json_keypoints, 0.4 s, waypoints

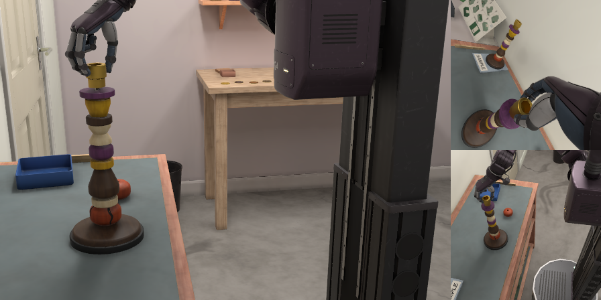R 469 30 1198, -1 -1 -100, 92 40 -1, 28, tips 14 20 104, 20 61 105, 5 61 105, -9 34 52, -18 33 47. Base. Camera 477 1033 1359, -22 -93 -30, -97 23 0
{"arm": {"points": [470.3, 31.0, 1318.2, 447.2, 20.2, 1198.5, 491.2, 39.5, 1197.9], "thumb": [13.6, 20.4, 104.3], "index": [19.9, 60.7, 105.2], "middle": [4.8, 61.4, 105.0], "ring": [-8.6, 33.5, 52.3], "little": [-17.6, 33.1, 46.9]}, "base": [0.0, 0.0, 0.000]}

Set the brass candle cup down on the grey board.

{"arm": {"points": [471.1, 29.5, 1321.2, 461.3, 15.6, 1201.3, 480.7, 43.1, 1201.2], "thumb": [15.5, 45.4, 95.5], "index": [18.2, 47.4, 102.1], "middle": [4.9, 48.3, 100.5], "ring": [-8.5, 33.6, 49.1], "little": [-17.6, 33.7, 43.8]}, "base": [-0.1, 0.0, 0.000]}
